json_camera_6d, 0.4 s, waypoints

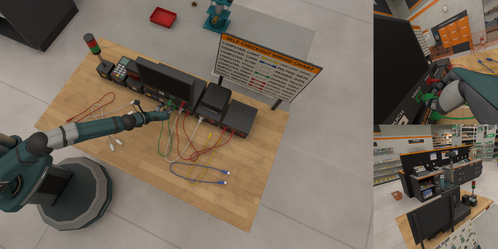R -97 -100 1209, 36 -60 71, 91 39 -13, 6, tips 17 32 124, 16 61 125, 7 45 63. Base. Camera 2088, 0 -35 -94
{"arm": {"position": [-0.097, -0.100, 1.209], "rotation": [0.197, -0.696, -0.691, 0.911, 0.390, -0.133], "gripper": 0.006, "thumb": [0.017, 0.032, 0.124], "index": [0.016, 0.061, 0.125], "middle": [0.007, 0.045, 0.063]}, "base": [0.000, 0.000, 0.000]}

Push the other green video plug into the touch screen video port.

{"arm": {"position": [-0.093, -0.108, 1.209], "rotation": [0.181, -0.697, -0.693, 0.914, 0.380, -0.143], "gripper": 0.000, "thumb": [0.018, 0.044, 0.120], "index": [0.018, 0.049, 0.121], "middle": [0.006, 0.044, 0.062]}, "base": [0.000, 0.000, 0.000]}
